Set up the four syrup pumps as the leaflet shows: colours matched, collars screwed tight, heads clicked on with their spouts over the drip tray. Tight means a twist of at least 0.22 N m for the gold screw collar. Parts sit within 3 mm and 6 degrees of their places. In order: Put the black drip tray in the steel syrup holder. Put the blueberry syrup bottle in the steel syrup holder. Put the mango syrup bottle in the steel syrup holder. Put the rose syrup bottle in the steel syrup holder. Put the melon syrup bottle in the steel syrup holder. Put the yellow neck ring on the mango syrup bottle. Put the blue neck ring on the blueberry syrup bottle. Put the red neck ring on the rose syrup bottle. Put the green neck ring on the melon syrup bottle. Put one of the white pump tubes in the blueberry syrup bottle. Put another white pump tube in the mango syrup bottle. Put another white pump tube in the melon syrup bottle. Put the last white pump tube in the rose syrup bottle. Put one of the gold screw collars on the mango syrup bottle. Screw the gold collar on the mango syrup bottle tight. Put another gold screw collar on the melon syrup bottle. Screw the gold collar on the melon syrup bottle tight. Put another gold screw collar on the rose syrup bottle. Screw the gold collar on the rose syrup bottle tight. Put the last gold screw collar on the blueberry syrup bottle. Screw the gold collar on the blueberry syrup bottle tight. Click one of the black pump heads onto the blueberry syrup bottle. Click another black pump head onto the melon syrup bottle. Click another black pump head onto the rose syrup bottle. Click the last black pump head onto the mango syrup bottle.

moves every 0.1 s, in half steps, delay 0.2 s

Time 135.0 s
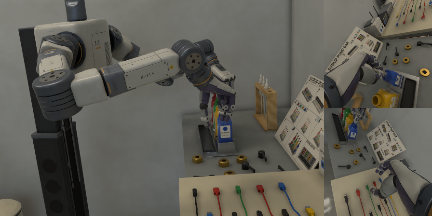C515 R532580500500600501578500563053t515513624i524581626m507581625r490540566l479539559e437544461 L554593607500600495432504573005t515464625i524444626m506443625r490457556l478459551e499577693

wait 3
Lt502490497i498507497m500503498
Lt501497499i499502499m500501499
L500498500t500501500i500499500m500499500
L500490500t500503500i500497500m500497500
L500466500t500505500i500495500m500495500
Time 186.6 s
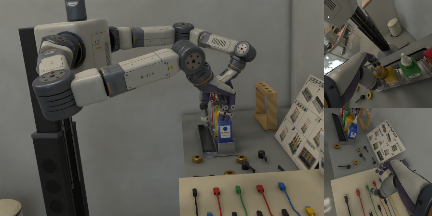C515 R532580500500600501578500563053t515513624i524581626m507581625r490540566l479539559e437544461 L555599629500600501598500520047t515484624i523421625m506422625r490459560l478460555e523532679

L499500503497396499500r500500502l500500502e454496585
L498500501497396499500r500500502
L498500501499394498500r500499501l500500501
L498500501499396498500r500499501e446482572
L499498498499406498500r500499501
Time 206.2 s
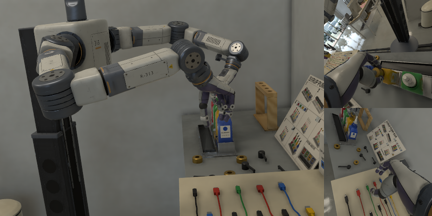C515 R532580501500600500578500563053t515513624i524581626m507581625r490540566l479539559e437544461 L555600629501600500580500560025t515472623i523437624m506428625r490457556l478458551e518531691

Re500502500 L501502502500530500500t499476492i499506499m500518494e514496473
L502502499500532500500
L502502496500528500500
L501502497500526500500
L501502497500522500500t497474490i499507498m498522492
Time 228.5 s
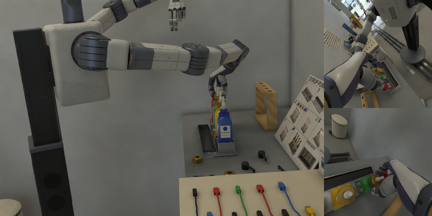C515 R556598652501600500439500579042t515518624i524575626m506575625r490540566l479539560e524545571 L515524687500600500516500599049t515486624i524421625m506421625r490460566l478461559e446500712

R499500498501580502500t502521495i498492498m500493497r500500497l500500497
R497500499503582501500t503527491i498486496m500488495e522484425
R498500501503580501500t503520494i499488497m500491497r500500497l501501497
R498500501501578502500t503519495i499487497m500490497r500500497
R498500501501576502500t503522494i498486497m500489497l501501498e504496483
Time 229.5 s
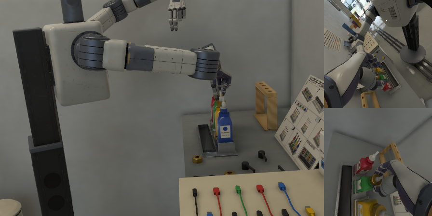C515 R556599651500600500565500576030t513524624i525570625m507569625r490540559l479540553e530547549 L515524686500600500516500599049t515486624i524421625m506421625r490460566l478461559e446500712

R501500502500606500500t506528491m499488496r499501498e475506584
R500500500497606499500e469490595
R500502500497604499500l500501499e464476600
R502500499497602499500e455474606
R502500499498604501500t506528491m500489496r500502499
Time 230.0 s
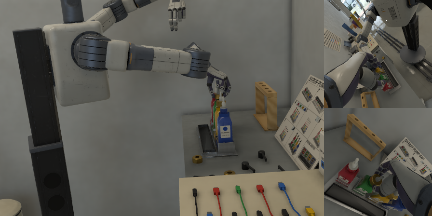C515 R556599652500600500600500492030t514524624i524570625m506569625r490542557l479541552e525548568 L515524686500600500516500599049t515486624i524421625m506421625r490460566l478461559e446500712

R499502498498590501500e440482596
R496502498498554501500
hold
Rt505523494i498488497m500491497
Rt504519495i498489498m500493498
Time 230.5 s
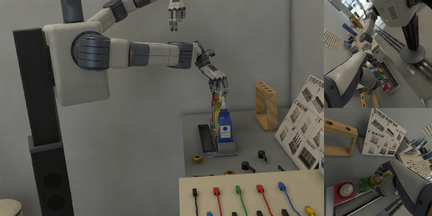C515 R556599652500600500572500431030t515524624i524570625m506569625r490543556l478542551e513543590 L515524687500600500516500599049t515486624i524421625m506421625r490460566l478461559e446500712

Ri498490498
Rt501509498i499495499m500497499
R501500502498496501500t499500500i500499500m500499500
R501500502500470500500t500498500i500502500m500502500
R503500501500434500500t500496500i500504500m500504500e550496429
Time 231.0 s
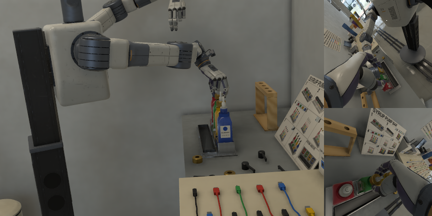C515 R556599652500600500572500431032t515524624i524571626m506570625r490543556l478542551e513543590 L515524686500600500516500599049t515486624i524421625m506421625r490460566l478461559e446500712

R502502496500408500500t500493500i500507500m500508500r500498502l500499502
R501500497500400500500i500505500m501507500r500499504l500499503
R499500498500398500500i500502500m501504500r500498507l501498506e547488405
R498500501500396500500t500499500
R498500501501396502500t500501500m500499500r500500504l500500503
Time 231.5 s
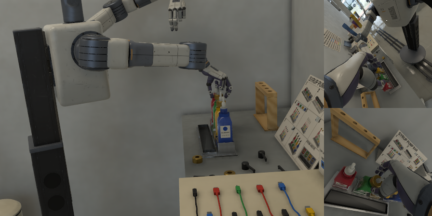C515 R556599652500600499600500492047t515516624i524578626m506578625r490542559l478541553e524543574 L515524686500600500516500599049t515486624i524421625m506421625r490460566l478461559e446500712

R500500500501398502500r500500502l500500502e522494422
R502498499501402502500r500500502l500500502
R502498499503408501500l501499502e511492453
R500500500503416501500r500500502
R501498502503422501500r500499501
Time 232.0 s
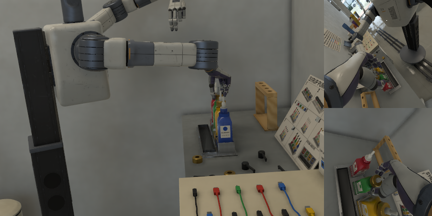C515 R556599652500600499567501574046t515516624i524577626m506577625r490541564l478540559e531540553 L515524686500600500516500599049t515486624i524421625m506421625r490460566l478461559e446500712

R503500501501424502500r500499501
R503500501501422502500
R501500502500420500500
R500500500502420499500
R498500501502422499500
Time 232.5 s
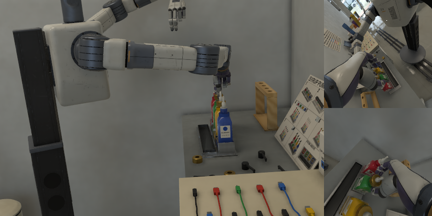C515 R556599652500600500503500600046t515516624i524577626m506577625r490540566l479539559e531543550 L515524686500600500516500599049t515486624i524421625m506421625r490460566l478461559e446500712

R500502500500422500500
R501502502500428500500
R500500500500454500500
hold
R501500497499496498500
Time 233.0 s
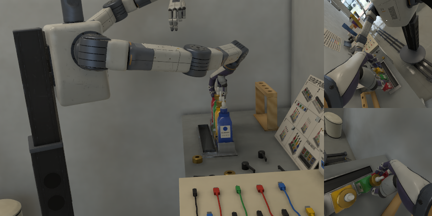C515 R556599652500600501440499580046t515516624i524577626m506577625r490540566l479539559e526546568 L515524687500600500516500599049t515486624i524421625m506421625r490460566l478461559e446500712

hold
hold
R501500502499504498500t500506500i500493500m500494500
R501500502500512500500t500503500i500498500m500499500e509498480
R502500499500540500500t501512499i499494499m500495499r500500498l500500499
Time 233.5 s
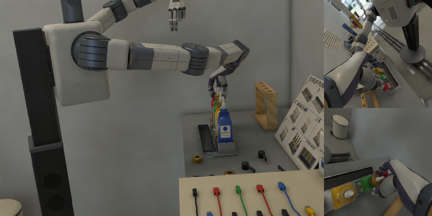C515 R556599652500600501437500578046t515516624i524577626m506577625r490540566l479539559e524545572 L515524686500600500516500599049t515486624i524421625m506421625r490460566l478461559e446500712

R502500499500568500500t500499500i500493500m500495500r500501500l500500501
R499500498500582500500i500494500m500495500r500500501l500500501e527496408
R497500499503582501500i500501500m500496501r500500501l500500501
R500500500502580499500m500495500
R500500500500578500500t501512498i499492498m500496498r500500499l500500498
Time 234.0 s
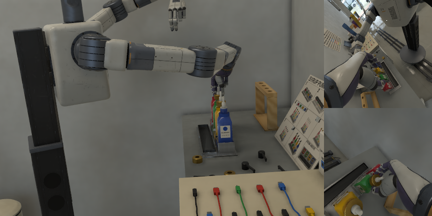C515 R556599652501600499481501598036t515519624i524570626m506570625r490540566l479539560e529546557 L515524686500600500516500599049t515486624i524421625m506421625r490460566l478461559e446500712

R500498500501574502500t502523495i499485497m500492496r500500497l501500497
R500500500501574502500t503530492i498483496m499488495
R498500501502578499500r500500497l501501497e499492510
R499500503500582500500t505528491i498483495m500488496r500500497
R499500503500590500500i498483495r500500497l500500498
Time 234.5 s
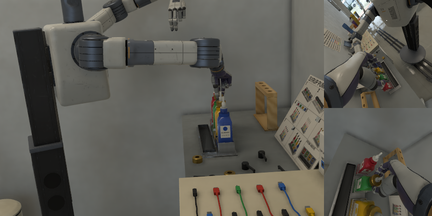C515 R556599651500600500548500588031t513522624i524568625m506567624r490540564l479539557e532538549 L515524686500600500516500599049t515486624i524421625m506421625r490460566l478461559e446500712

R499500503500598500500r500500497l500500498e487498562
R499500503500602500500
R501500502498604501500t506528492r500501497l500501498
R500500500498604501500e464508593
R498500501498604501500r500501498l500501498
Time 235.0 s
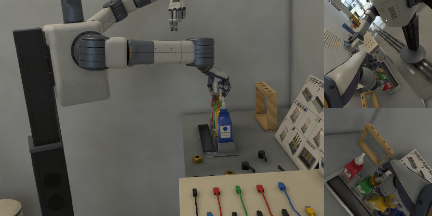C515 R556599652500600500598500522030t513522624i525568625m507567625r490540560l479540554e529539561 L515524686500600500516500599049t515486624i524421625m506421625r490460566l478461559e446500712

R498500501498604501500
R498502501498602501500t507528491r499501498l500501498
R497502499498576501500
R494502499498538501500
Rt505525493i497485496m499491497r500502499
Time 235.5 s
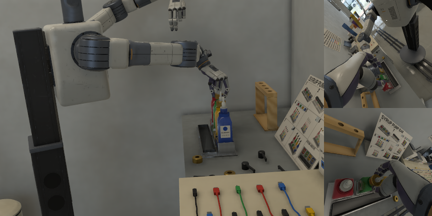C515 R556599652500600500578500437030t514522624i525568625m507567624r490542557l478541551e517542585 L515524686500600500516500599049t515486624i524421625m506421625r490460566l478461559e446500712

Rt505522495i497486497m499493498
Rt504520495i497487496
Rt503515497i498490497m500495498
R501502502500496500500t501505499i500496499m500498499r500499500
R501502502500488500500t500499500i501501500m500501500e510494486
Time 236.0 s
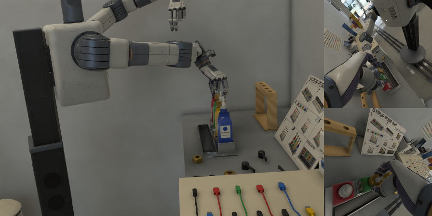C515 R556599652500600500572500430031t515522624i524569626m506567625r490543556l478542551e513542591 L515524686500600500516500599049t515486624i524421625m506421625r490460566l478461559e446500712

R503500501500456500500t500497500i501503500m500503500
R502500499500422500500t500496500i500505500m500506500
R502500496500404500500t500494500i499509500m501510501r500499504l500499503e561486405
R499500498500398500500t500497500i499506500m501510500
R498500501498398501500t500499500m501506501r500498507l501498506
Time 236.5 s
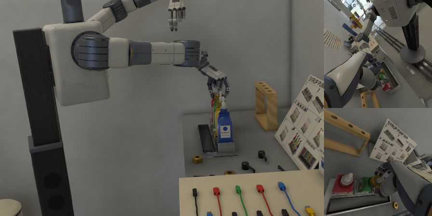C515 R556599652500600500593499463040t515517624i525573626m506572625r490542556l478542551e520542582 L515524687500600500516500599049t515486624i524421625m506421625r490460566l478461559e446500712

R498500501499398503500t500501500m500501500r500499505l500499503e534490411
R500498500501396502500t500501500r500500504
R502498499503398501500m500498500r500500502l500500502
R502500499503406501500m500499500r500500502e512500440
R502500499501414502500r500500502e508488464
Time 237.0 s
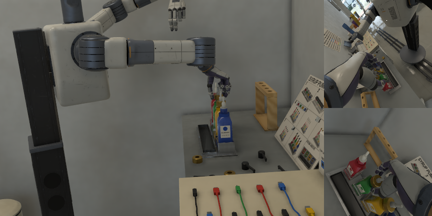C515 R556599652500600499589500545047t515516624i524577626m506578625r490540563l478540556e530538558 L515524687500600500516500599049t515486624i524421625m506421625r490460566l478461559e446500712

R503498501501420502500l501500502
R504498502503422501500r500500501
R504500502503424501500
R503502501501426502500
R500500500500424500500
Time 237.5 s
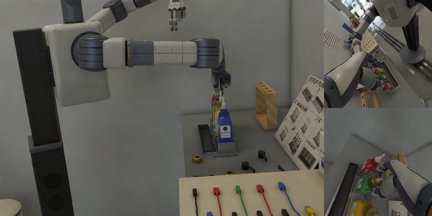C515 R556599652501600500525500597047t515516624i524577626m506577625r490541566l479539559e532539549 L515524687500600500516500599049t515486624i524421625m506421625r490460566l478461559e446500712

R500500500500422500500
R501500502500422500500
R501502502500422500500
R500500500502434499500
R498500501500464500500
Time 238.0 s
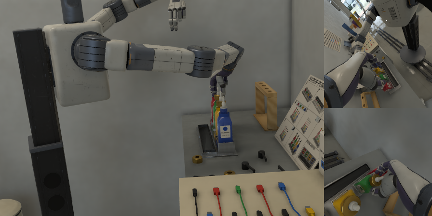C515 R556599652500600500457500590047t515516624i524577626m506577625r490540566l479539559e528546560 L515524686500600500516500599049t515486624i524421625m506421625r490460566l478461559e446500712

R500498500499488498500
hold
hold
hold
R500500500500504500500t500504500i500496500m500496500e505496492
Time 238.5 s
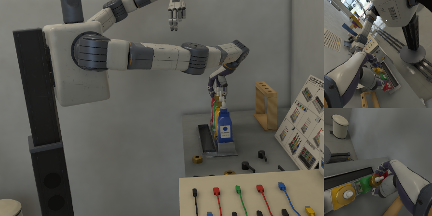C515 R556599652500600501437500578047t515516624i524577626m506577625r490540566l479539559e524545572 L515524687500600500516500599049t515486624i524421625m506421625r490460566l478461559e446500712

R500500500500512500500t500512500i500488500m500488500e510496478
R502500499500538500500
R502502499500564500500t500507499i499497499m500497499r500500499
R499502498500578500500t502515496i499495498m500498498r500500497l500500498
R499500498502582499500t504525492i498490496m499493496e523482427
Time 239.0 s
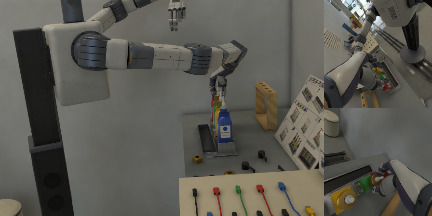C515 R556599652501600500453500588032t514522625i524569626m506568626r490540566l479539559e527545566 L515524687500600500516500599049t515486624i524421625m506421625r490460566l478461559e446500712

R498500501503580501500t505525492i498487496m499490496r500500497l501500497
R498500504503576501500t505526492i498483496m499487496r500500497
R498498504501572502500m500487496r500500497l501500498
R498500501501572502500r500500497l500500498e502490496
R500500500500578500500r500500497l500500498e498508508
